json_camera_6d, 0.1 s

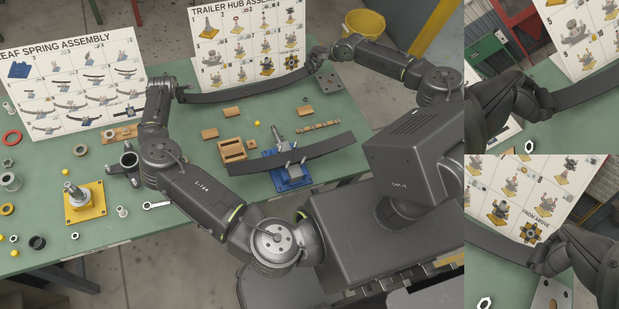R 289 -326 1232, -28 53 80, -30 -84 46, 16, tips 13 18 104, 13 56 104, 6 36 57, -8 34 51, -17 33 47. L -180 -203 1147, 22 40 89, 30 84 -46, 16, tips 13 -19 104, 13 -57 104, 6 -37 57, -8 -34 52, -18 -33 47. Base. Camera 988, 3 -48 -88
{"right": {"position": [0.289, -0.326, 1.232], "rotation": [-0.912, 0.116, -0.394, -0.303, -0.837, 0.455], "gripper": 0.016, "thumb": [0.013, 0.018, 0.104], "index": [0.013, 0.056, 0.104], "middle": [0.006, 0.036, 0.057], "ring": [-0.008, 0.034, 0.051], "little": [-0.017, 0.033, 0.047]}, "left": {"position": [-0.180, -0.203, 1.147], "rotation": [0.929, -0.365, -0.063, 0.299, 0.839, -0.455], "gripper": 0.016, "thumb": [0.013, -0.019, 0.104], "index": [0.013, -0.057, 0.104], "middle": [0.006, -0.037, 0.057], "ring": [-0.008, -0.034, 0.052], "little": [-0.018, -0.033, 0.047]}, "base": [0.000, 0.000, 0.000]}

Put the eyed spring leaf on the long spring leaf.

{"right": {"position": [0.290, -0.327, 1.230], "rotation": [-0.912, 0.115, -0.394, -0.303, -0.838, 0.455], "gripper": 0.001, "thumb": [0.014, 0.036, 0.099], "index": [0.015, 0.041, 0.099], "middle": [0.006, 0.036, 0.054], "ring": [-0.009, 0.034, 0.049], "little": [-0.017, 0.033, 0.045]}, "left": {"position": [-0.180, -0.204, 1.145], "rotation": [0.929, -0.364, -0.063, 0.298, 0.839, -0.455], "gripper": 0.001, "thumb": [0.015, -0.036, 0.100], "index": [0.015, -0.042, 0.100], "middle": [0.006, -0.037, 0.055], "ring": [-0.008, -0.034, 0.050], "little": [-0.017, -0.034, 0.045]}, "base": [0.000, 0.000, 0.000]}
